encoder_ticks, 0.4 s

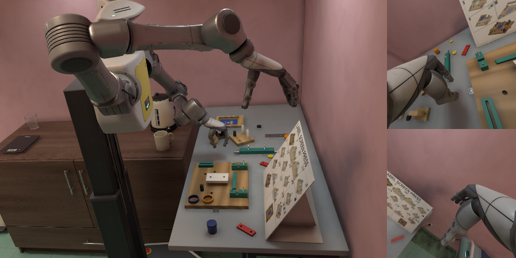R joints 1 128 11 123 103 -49 45, 535 -411 555, 0 0 -100, 100 0 0, 104, tips 9 -10 133, 25 112 135, 7 113 135, -11 113 131. L joints 16 47 -73 136 -9 -95 92, 397 176 95, -1 -2 -100, -98 -20 1, 18, tips 15 -27 134, 17 -75 135, 7 -47 80, -11 -44 71. Torso joints 910. Base. Camera 399 -1259 922, -7 89 -45, 99 3 -11
2062,3507,2168,3449,3219,1491,2555,104,9,-10,133,25,112,135,7,113,135,-11,113,131,2233,2583,1222,3600,1950,970,3100,18,15,-27,134,17,-75,135,7,-47,80,-11,-44,71,910,0,0,2048

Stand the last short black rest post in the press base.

2062,3508,2170,3447,3221,1490,2554,104,9,-10,133,25,112,135,7,113,135,-11,113,131,2182,2668,1361,3544,2027,982,3218,18,15,-27,134,17,-74,135,7,-47,80,-11,-44,71,909,0,0,2048
